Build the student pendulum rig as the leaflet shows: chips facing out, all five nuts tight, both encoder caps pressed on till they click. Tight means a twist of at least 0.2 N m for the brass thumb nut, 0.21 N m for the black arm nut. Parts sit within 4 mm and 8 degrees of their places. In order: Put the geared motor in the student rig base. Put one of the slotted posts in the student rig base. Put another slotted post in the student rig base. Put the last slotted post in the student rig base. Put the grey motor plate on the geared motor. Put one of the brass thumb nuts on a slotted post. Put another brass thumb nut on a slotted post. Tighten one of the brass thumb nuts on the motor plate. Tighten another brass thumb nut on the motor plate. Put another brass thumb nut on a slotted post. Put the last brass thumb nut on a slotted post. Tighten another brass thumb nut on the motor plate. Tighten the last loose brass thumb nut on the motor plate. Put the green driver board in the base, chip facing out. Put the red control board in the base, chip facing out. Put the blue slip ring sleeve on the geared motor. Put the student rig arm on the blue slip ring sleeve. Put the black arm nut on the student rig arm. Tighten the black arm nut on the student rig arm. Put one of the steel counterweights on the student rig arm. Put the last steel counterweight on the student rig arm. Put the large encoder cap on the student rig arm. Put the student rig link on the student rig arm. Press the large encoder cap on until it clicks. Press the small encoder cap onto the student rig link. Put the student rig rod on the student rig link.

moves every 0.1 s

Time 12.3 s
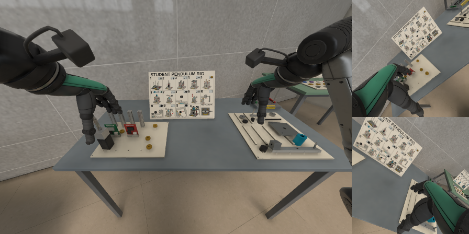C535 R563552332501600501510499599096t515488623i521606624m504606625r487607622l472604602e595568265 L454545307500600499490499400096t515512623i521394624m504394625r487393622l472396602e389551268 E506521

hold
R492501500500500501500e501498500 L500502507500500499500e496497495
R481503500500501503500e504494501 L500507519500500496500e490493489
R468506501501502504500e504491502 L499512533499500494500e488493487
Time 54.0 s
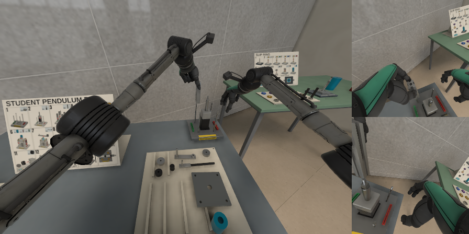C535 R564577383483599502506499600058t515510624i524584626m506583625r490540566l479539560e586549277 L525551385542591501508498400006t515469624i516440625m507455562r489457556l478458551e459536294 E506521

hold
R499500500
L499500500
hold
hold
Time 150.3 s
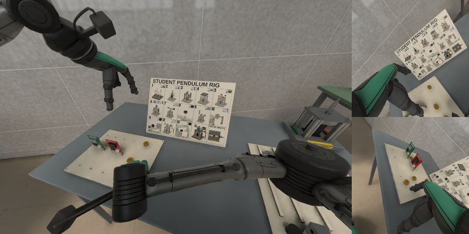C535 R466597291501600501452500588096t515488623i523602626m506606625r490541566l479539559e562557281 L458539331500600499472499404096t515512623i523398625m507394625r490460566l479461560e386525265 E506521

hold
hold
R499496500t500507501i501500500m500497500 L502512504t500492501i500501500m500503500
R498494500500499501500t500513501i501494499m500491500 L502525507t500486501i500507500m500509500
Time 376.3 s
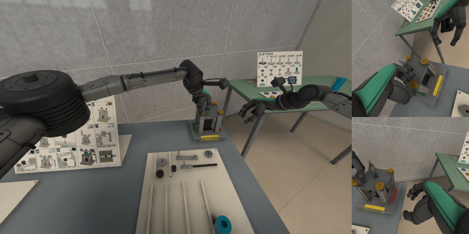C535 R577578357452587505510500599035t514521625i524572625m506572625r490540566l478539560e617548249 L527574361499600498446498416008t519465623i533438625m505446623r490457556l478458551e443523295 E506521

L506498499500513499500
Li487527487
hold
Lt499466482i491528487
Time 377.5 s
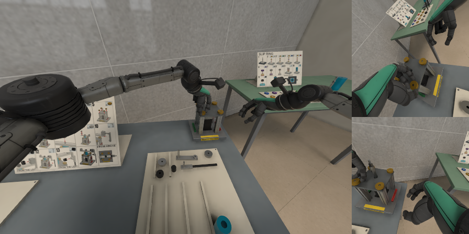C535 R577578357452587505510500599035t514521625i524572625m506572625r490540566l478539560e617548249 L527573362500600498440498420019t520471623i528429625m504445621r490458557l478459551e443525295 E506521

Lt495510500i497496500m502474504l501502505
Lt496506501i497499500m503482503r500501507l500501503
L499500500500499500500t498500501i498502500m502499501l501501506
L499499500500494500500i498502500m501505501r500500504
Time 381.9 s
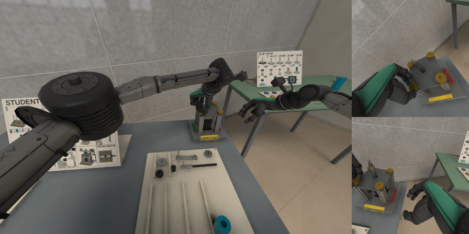C535 R577578357451587505510500599035t514521625i524572625m506572625r490540566l478539560e617548249 L528573361500600499531499405016t515468624i524436625m506438625r490459563l479461557e462524293 E506521

L499499500500510500500t504467485i497520493m499517492r500500497l501499498
L499499500500512500500t504466484m499517492l500500498
L499499500500513500500m500517492r500500497l500500498
L499499500500514500500t503463482i496520492m500518491l500500498
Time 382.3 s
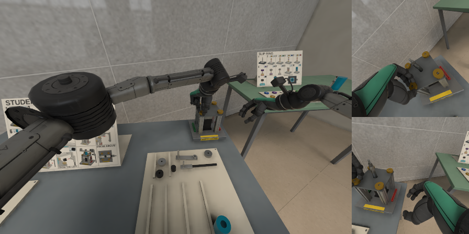C535 R577578357451587505510500599035t514521625i524572625m506572625r490540566l478539560e617548249 L528573361500600499514499401014t518468624i525437625m505440625r490460560l479461555e456524294 E506521

L500499500500515500500r500499497l500499498
L500499501500516500500t500464482l500499498
L499499501500515499500i496521491r500499498l500499498
L499498501500509499500
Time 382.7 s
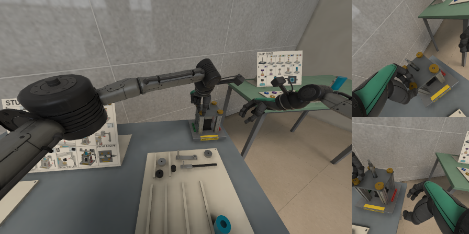C535 R577578357451587505510500599035t514521625i524572625m506572625r490540566l478539560e617548249 L528573361500600499492499400012t520467624i525437625m502442625r490459558l479459552e450526295 E506521

Lt497465482r499499498l500499499
hold
hold
L500498501501508500500
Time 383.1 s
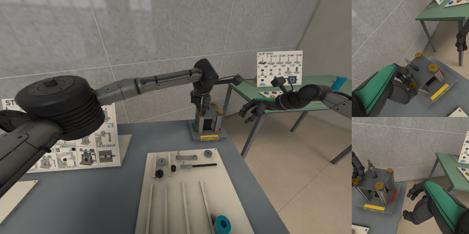C535 R577578357451587505510500599035t514521625i524572625m506572625r490540566l478539560e617548249 L528573361500600499489499401012t521467624i525437625m502442624r490458556l478458551e450526295 E506521

L500498501501514500500t495464482r500499500
L500498501500514500500
L500498501500512500500t493465482i495522491m503514492e493499500
L500498501500512500500
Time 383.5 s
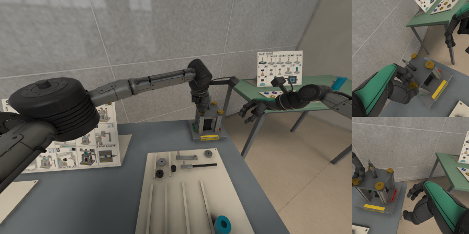C535 R577578357452587505510500599035t514521625i524572625m506572625r490540566l478539560e617548249 L528573361500600499470499404012t524467624i525436625m504444624r490457556l478458551e446527295 E506521

L501498501500511499500t490465482
L502498500500507499500t488465482m501512493
Lt486464481
hold
hold
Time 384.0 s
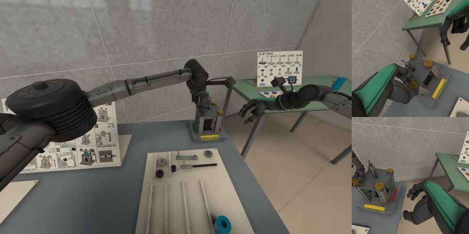C535 R577578357452587505510500599035t514521625i524572625m506572625r490540566l478539560e617548249 L527573361500600499464499407011t525467623i525436625m504444624r490457556l478458551e445527295 E506521

R493499497502498497500 Lt491471487i496518493m501510494
R485498493503495493500 Lt495490497i499506498m501503498
R478496489504493489500 L502498500t500501500i500499500m500499500
R474495487504492486500 L501496500m500498500
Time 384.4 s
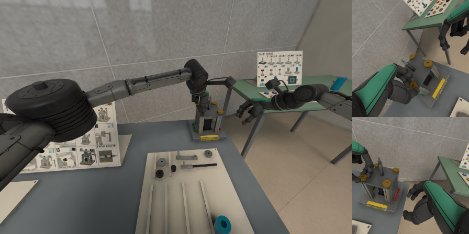C535 R572577355460591506504496600035t514521625i524572625m506572625r490540566l478539560e617547248 L527573361500600499463499407013t526468624i525435625m504444624r490457556l478458551e445527295 E506521

R471496486505491485500e500492502 L501486500t499501500i500498500m500498500
R469496485505491484500 L501475499501502500500t498502500i500498500m500497500
R469495485505491484500 L499470497503506501500t498505500i500495500m500493500r500501501l500501501
R468496485505491485500 L497471495505510501500t494509501i499492500m501488501r500502504l500501504
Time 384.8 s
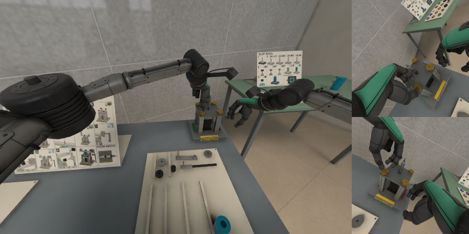C535 R560576349481598509489489599035t514521625i524572625m506572625r490540566l478539560e616545250 L527565361500600501459500409020t525471624i525432626m504439624r490457556l478459551e444524295 E506521

R468496485506490485500 L496479494507514501500t493508501i499495500m502489501r500501503l500501503
R468496485505490484500 L496487493508516501500t493505501i499499500r500501506l501501505
R469496485505491484500 L495492493508516501500t496502500r500501505l501501504e480497498
R468496485505491484500 L495492493508516501500t497500500r500501505l501501504e481498498
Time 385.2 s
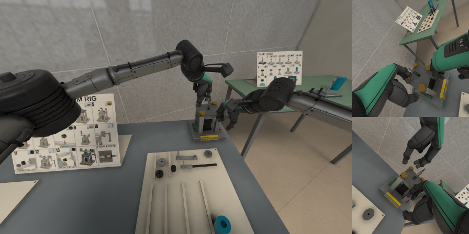C535 R547574343502599515473486595035t514521625i524572625m506572625r490540566l478539560e614544254 L526558359499599512441509420035t517478625i524428626m506428625r490460563l479460557e437523294 E506521

R469496485505491484500 L495491492508516502500r500500502
R469497485505490484500e487493517 L495492492508516502500r500500502
R469497485505490485500 L495492493508517501500l500500501
R469497484505491485500 L495492493508517501500
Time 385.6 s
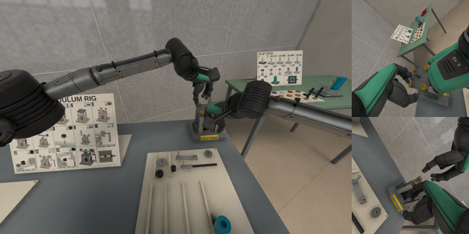C535 R535572337521594525457486589035t514521625i524572625m506572625r490540566l478539560e608541261 L524554356501597524423516438035t515478625i524428626m506428625r490460566l479461559e429523293 E506521

R469497484505491484500 L495492493508516502500
R469496485506491484500 L495492493508516502500
R469497485505491484500 L495492493507516501500
R470497485505491484500 L495492493507516501500
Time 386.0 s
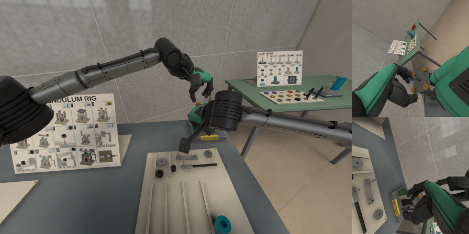C535 R522571331539585536443491582035t515521625i524572625m506572625r490540566l478539560e599539270 L522551354506594534410520461035t515478625i524428626m506428625r490460566l479461560e423525292 E506521

R471498485505491485500e474488518 L495492493508516501500
R472498486505491486500 L495493493508517502500
R476498488504492488500 L494492493508517502500
R482499490503494490500 L494492493508516502500e491504497
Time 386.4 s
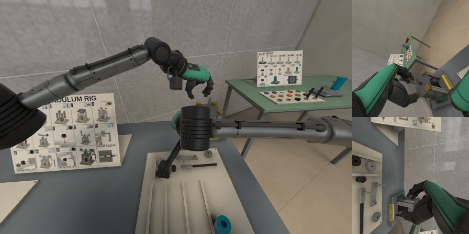C535 R511569326550573547432499573035t515521625i524572625m506572625r490540566l478539560e588534277 L520548351513590542403521486035t515478625i524428626m506428625r490460566l479461560e418528290 E506521

R490499495 L495492493508516501500e492503497
R497499498500499498500 L495492494508517501500e494504498
L495493494508517502500
L495493494508516502500
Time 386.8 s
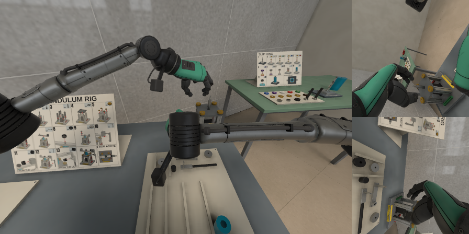C535 R508569325552570549430502572035t515521625i524572625m506572625r490540566l478539560e585534278 L518544349523584549403519513035t515478625i524428626m506428625r490460566l479461560e415530289 E506521

L495492494508516501500
L494492494508516502500
L494492494508517502500
L495493494508517502500
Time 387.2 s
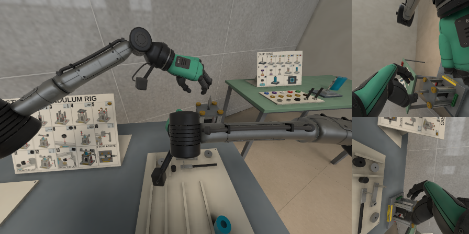C535 R508569325552570549430502572035t515521625i524572625m506572625r490540566l478539560e585534278 L516541346533579552408514538035t515478625i524428626m506428625r490460566l479461560e414533289 E506521

L495493494508516501500
R500500500 L495492494508516501500
L494492495508516502500
L495493495507515502500e503497501
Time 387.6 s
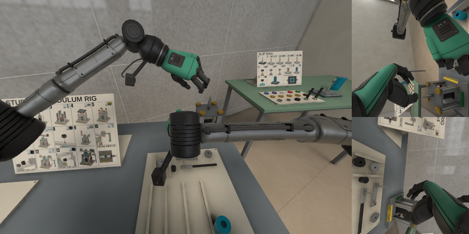C535 R508569325552570549430502572035t515521625i524572625m506572625r490540566l478539560e585534278 L514537344544573551420506560035t515478625i524428626m506428625r490460566l479461560e415534290 E506521

L496495495506513502500
L497495496505510501500
hold
hold
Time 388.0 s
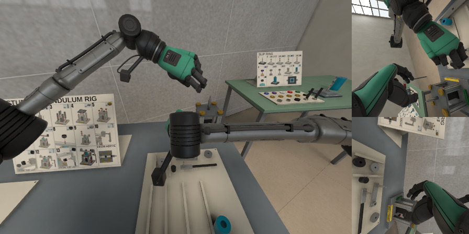C535 R508570325552570549430502572035t515521625i524572625m506572625r490540566l478539560e585534278 L513536343551570550430501571035t515478625i524428626m506428625r490460566l479461560e416534290 E506521

L500499500500500501500
hold
hold
hold
Lt500504500i499495501m500504498
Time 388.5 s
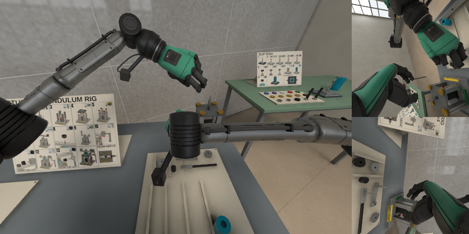C535 R508570325552570549430502572035t515521625i524572625m506572625r490540566l478539560e585534278 L513536343550571550430500571035t515478625i524428626m506428625r490460566l479461560e416533290 E506521

Lt500514501i497484502m499517487
Lt500525500i496476500m500527468
Lt500528498i495474497m501521458
Lt500521497i494482496m501509466
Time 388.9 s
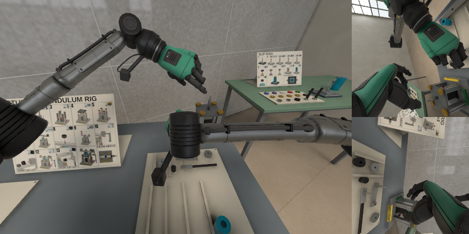C535 R508570325552570549430502572035t515521625i524572625m506572625r490540566l478539560e585534278 L513536343550571550430500571057t515502625i520403626m506455593r490460566l479461560e416533290 E506521

Lm501502485
Lt500504499m500501494
Lm500500497
hold
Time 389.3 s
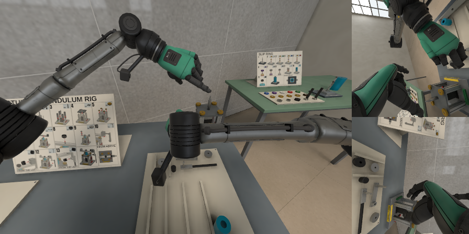C535 R508570325552570549430502572035t515521625i524572625m506572625r490540566l478539560e585534278 L513536343550571550430500571072t515513623i515394623m506457575r490460566l479461560e416533290 E506521

Ri500502501
Rt500492501i498510502m499490494
Rt500480501i496522501m499475477
Rt501472499i494526499m499475462
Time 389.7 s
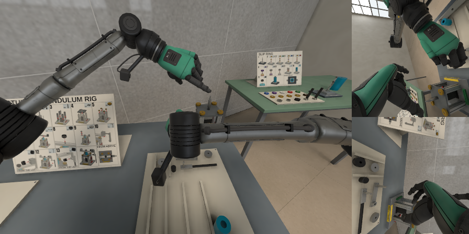C535 R508570325552570549430502572047t514508626i521589627m503552609r490540566l478539560e585534278 L513536343550571550430500571072t515513623i515394623m506456575r490460566l479461560e416533290 E506521

Rt501475497i494522496m503486463
Ri495512497m501495477
Rm500499488
Rm500499494
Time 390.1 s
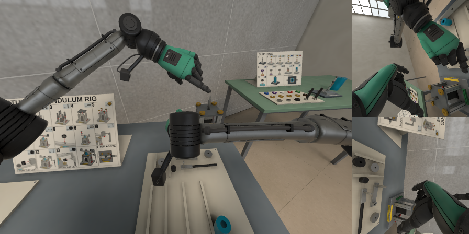C535 R508570325552570549430502572071t515488623i515606624m506544577r490540566l478539560e585534278 L513536343550571550430500571072t515513623i515394623m506456575r490460566l479461560e416533290 E506521

Rm500500496
hold
B499503504
B498509513
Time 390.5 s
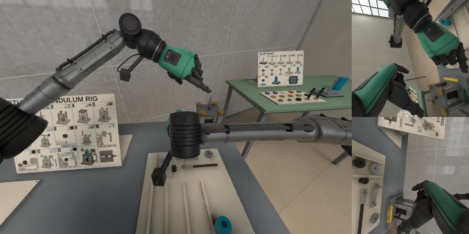C535 R508570325552570549430501572072t515488623i515606624m506544574r490540566l478539560e585534278 L513536343550571549430500571072t515512623i515394623m506456575r490460566l479461560e416533290 E506521

B497517524
B495525535
B492533545
B490539554
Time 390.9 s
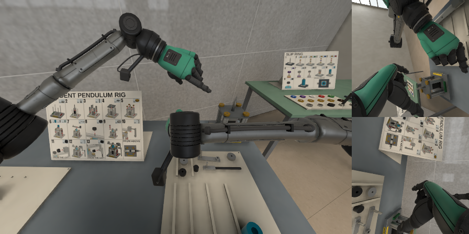C535 R508570325552570549430501572072t515488623i515606624m506544574r490540566l478539560e588534276 L513536343550571549429500571072t515512623i515394623m506456575r490460566l479461560e420533291 E506521

B489545563
B487549570
B486553575
B485556578
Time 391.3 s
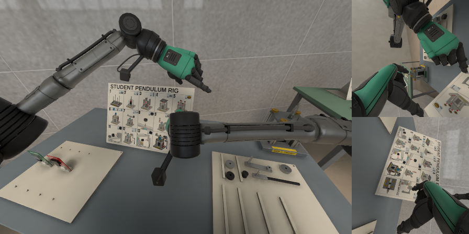C535 R508570325552570549430502572072t515488623i515606624m506544574r490540566l478539560e590534275 L513536343550571549429500571072t515512623i515394623m506456575r490460566l479461560e422533292 E506521

R499499498501500500500 B484558581
B484558582
B484557580
B485555577
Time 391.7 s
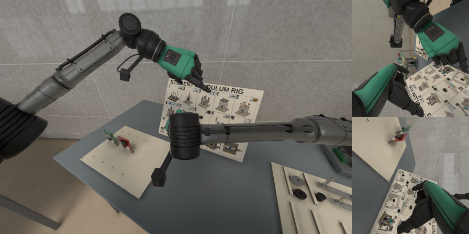C535 R508570325552570550430501572072t515488623i515606624m506544574r490540566l478539560e591534276 L513536343550571549430501571072t515512623i515394623m506456575r490460566l479461560e422533292 E506521

B486552573
B488547568
B489542560
B491537551
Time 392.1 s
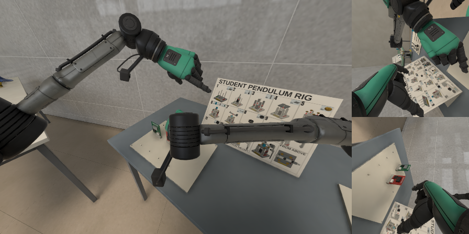C535 R508570325552569550430501572072t515488623i515606624m506544574r490540566l478539560e589534277 L513536343550571549430501571072t515512623i515394623m506456575r490460566l479461560e420533292 E506521

B493530542
B495522532
B497514520
B499507509
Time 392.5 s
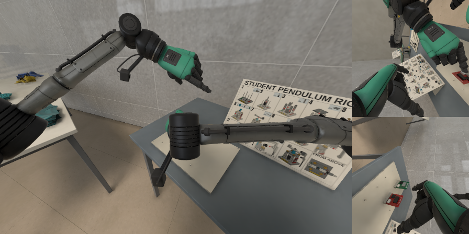C535 R508570325552569550430501572072t515488623i515606624m506544574r490540566l478539560e586534278 L513536343551571550430501571072t515512623i515394623m506456575r490460566l479461560e417534290 E506521

hold
L503500500500500500500
hold
hold
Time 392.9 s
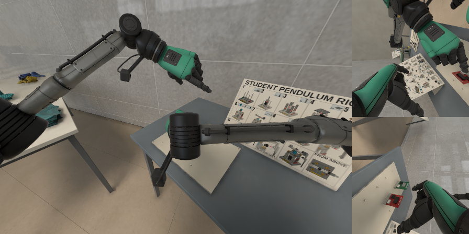C535 R508570325552569550430501572072t515488623i515606624m506544574r490540566l478539560e585534278 L514536343551571549430501571072t515512623i515394623m506456575r490460566l479461560e416534290 E506521

hold
hold
L500500500
hold
hold
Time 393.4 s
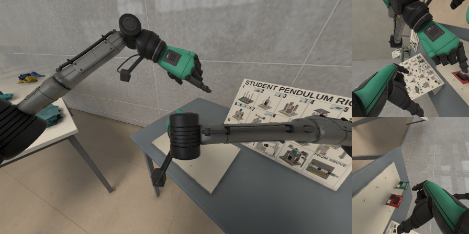C535 R508570325552569550430501572072t515488623i515606624m506544574r490540566l478539560e585534278 L513536343551571550430501571072t515512623i515394623m506456575r490460566l479461560e416534290 E506521

hold
hold
R495504509t500510501i500496501 L496498495501499500500t500491502i500510502
R489508519t500515502i500491502 L493496491501498500500t500486501i500516501
R483513528500499500500t500515498i500488501 L494497492501498500500t500485500i500517496
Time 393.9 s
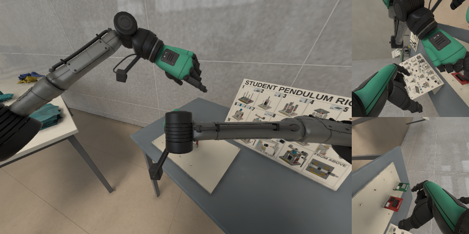C535 R505572330552570550430501572057t515499624i515599625m506544574r490540566l478539560e582535279 L512535341550570551428500570054t515501625i515408625m506456575r490460566l479461560e414534289 E506521

R479516534t500513492i500486496 Lt500489495i500513489
R478518538500499501500t500513485i500489492 Lt500490489i501512484
R478518540t500510486i500489485e473507508 Lt501489484i501510488
R478518539500498501500t500506491i501489486e473507506 Lt501490487i500503494
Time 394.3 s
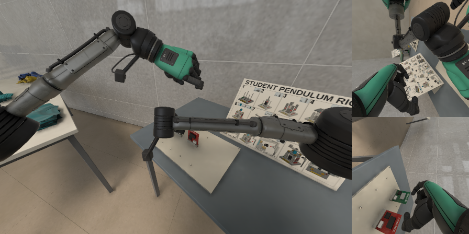C535 R496579346552570549430502571032t516515609i515581613m506544574r490540566l478539560e572538283 L511535340549570552428500569031t516486611i516424608m506456575r490460566l479461560e413534288 E506521

R480518537t501505496i501492491e473509505 Lt500495493i500502499
R491518529t501509497i500497502m500500499r500500499l501500499e484509502 Lt500497497i500502499
R500517520501499501500t500502499i500499500m500500501r500500501l501500500 L500500500t500499499i501503499
R504510511m500500501r500500501 Lt500496499i501505498m500500498r500500498l500500499
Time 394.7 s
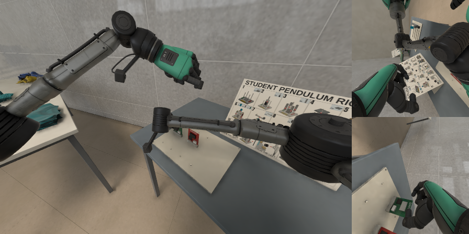C535 R493587357551570550429502570023t516521606i516575610m506544574r490540566l479539560e564542284 L511535340549570552428500569025t516482606i517426607m506456575r490460566l479461560e413534288 E506521

Lt500499500i500501500m500500499r500500499l501500500
R500499500t500499500i500500499 Li499498501r500500501
Lm500500501r500500501l500500501
hold
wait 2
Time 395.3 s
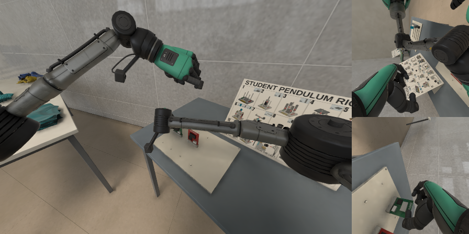C535 R493587358550570550429501570025t516519606i516575608m506544575r490540567l479539560e564542284 L511535340549570552428500569025t516481606i516425608m506456574r490460566l478461560e413534289 E506521

R499499500
hold
hold
hold
R505506505501500500500
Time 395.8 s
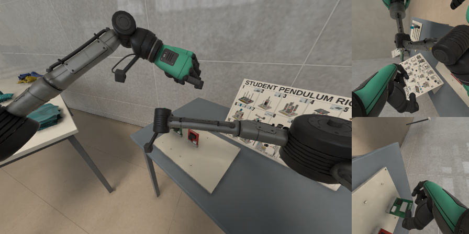C535 R493587358550570550429501570025t516519606i516575608m506544575r490540567l479539560e564542284 L511535340549570552428500569025t516481606i516425608m506456574r490460566l478461560e413534289 E506521

R510513511501501500500
R514517514501501500500
R514516514501501500500
R512512511
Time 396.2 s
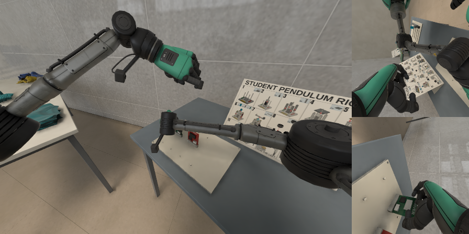C535 R498593363551569551430500571025t516519606i516575608m506544575r490540567l479539560e565546283 L511535340549570552428500569025t516481606i516425608m506456574r490460566l478461560e413534288 E506521

R508507508r500500499
R505503504
hold
hold
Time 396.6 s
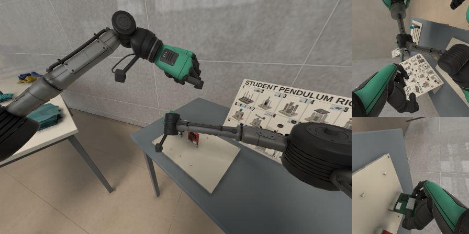C535 R500595365551569551430500571025t516519606i516575607m506544575r490540566l479539560e566547283 L511535340549570552428500569025t516481606i516425608m506456574r490460566l478461560e413534289 E506521

Rt500502500i500497500
Rt501504500i501495500
hold
Ri500495500
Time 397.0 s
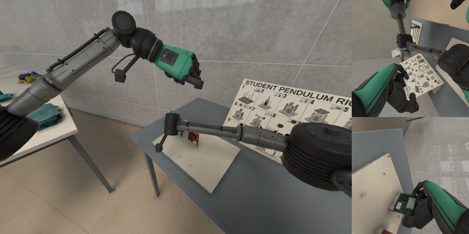C535 R500595365551569551430500571019t517523606i517570607m506544575r490540566l479539560e566547283 L511535340549570552428500569025t516481606i516425608m506456574r490460566l478461560e413534289 E506521

Ri500495500
Rt500503500
Ri500501500
Rt500500499i500499500m500500499
Rt500502499i501496499m500500497r500500498l500500498
Rt500503499i501495498r500500497
Rt500504499i501494498m500500497r500500497l501500497
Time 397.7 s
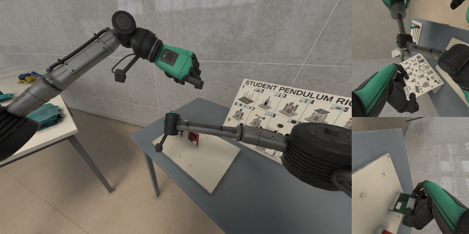C535 R500595365551569551430500571016t517525606i518567607m506544572r490540564l479539558e566547283 L511535340549570552428500569025t516481606i516425608m506456574r490460566l478461560e413534289 E506521

Ri500495499m500500497r500500497
R500499500t500501499i500497499m500500497r500500497l501500497
Rm500500497
Rr500501498l500501499
hold
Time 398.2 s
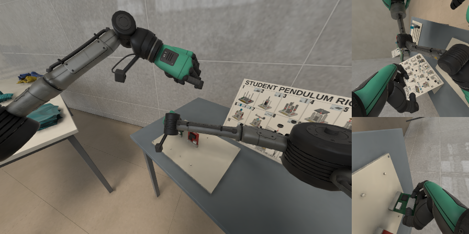C535 R500595365551569551430500571016t517524606i517567607m506544568r490541560l479540555e566547283 L511535340549570552428500569025t516481606i516425608m506456574r490460566l478461560e413534289 E506521

hold
Rt500503499i501496499m500500499r500501499l500501499
R499499499m500501498
R499497499r500501498l500501498
R499495499t499501499i500497499r499501499l500500499
R499491499m500500501r499500500l500500501
